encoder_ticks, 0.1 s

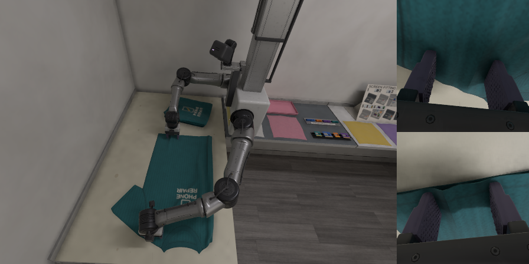R joints 95 0 -111 91 -85 69 -1, 454 97 15, 0 0 -100, -100 1 0, 60. L joints 69 77 -78 62 90 -81 -104, 453 705 14, 0 0 -100, -100 -1 0, 60. Torso joints 218. Base. Camera 297 921 935, -1 -69 -72, -100 -5 7
3132,2052,787,3081,1085,2837,2035,60,2838,2921,1156,2757,3071,1132,861,60,218,0,0,2048

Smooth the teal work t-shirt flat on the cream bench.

3126,2055,788,3081,1086,2832,2032,51,2835,2923,1155,2760,3073,1135,862,50,218,0,0,2048
